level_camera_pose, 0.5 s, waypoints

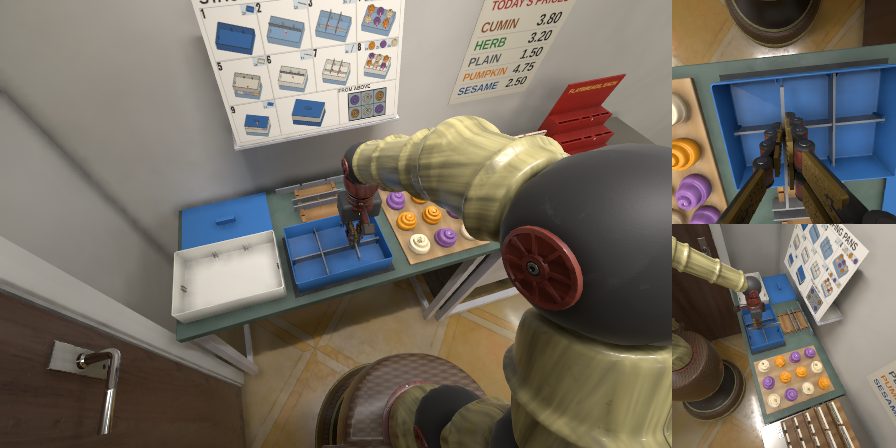R 51 657 413, -1 100 1, -97 -1 -23, 3. Base. Camera 769, 0 82 57, 100 0 0
R513664353499600501403499477003 B500500500

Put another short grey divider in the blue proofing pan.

R514665352499600502404500472000
